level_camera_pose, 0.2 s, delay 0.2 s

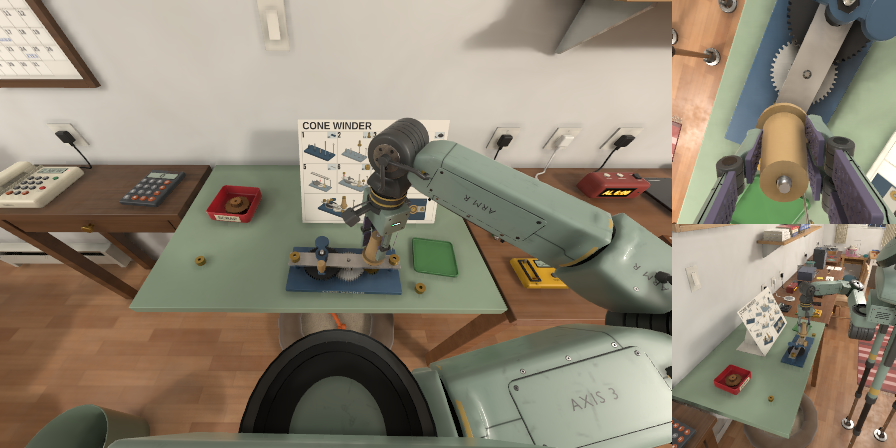R 91 421 301, 0 100 0, -38 0 93, 36. Base. Head 1 49. Camera 542, 0 75 66, 100 0 0
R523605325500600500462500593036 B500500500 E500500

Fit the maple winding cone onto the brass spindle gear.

R523606325500600500462500593026
